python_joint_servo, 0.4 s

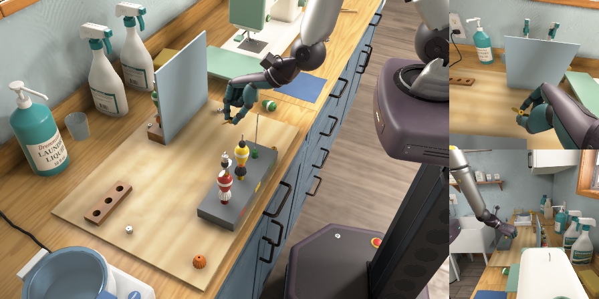R joints 28 41 32 135 15 -39 13, 478 51 996, 25 43 -87, 86 -51 0, 2, tips 15 35 124, 16 58 126, 6 44 69, -10 41 61, -21 40 55. Torso joints 814. Base. Camera 338 780 1608, 15 -70 -70, -98 -22 0
arm.servo_j([0.487, 0.715, 0.550, 2.358, 0.265, -0.683, 0.229])
arm.gripper.move(0.002)
arm.move_thumb(0.015, 0.035, 0.124)
arm.move_index(0.016, 0.058, 0.126)
arm.move_middle(0.006, 0.044, 0.069)
arm.move_ring(-0.010, 0.041, 0.061)
arm.move_little(-0.021, 0.040, 0.055)
torso.move(0.814)
base.move(0.000, 0.000, 0.000)

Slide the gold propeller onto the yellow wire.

arm.servo_j([0.645, 0.432, 0.822, 2.382, 0.064, -0.307, 0.292])
arm.gripper.move(0.000)
arm.move_thumb(0.015, 0.041, 0.122)
arm.move_index(0.017, 0.051, 0.124)
arm.move_middle(0.006, 0.044, 0.068)
arm.move_ring(-0.010, 0.042, 0.060)
arm.move_little(-0.021, 0.040, 0.054)
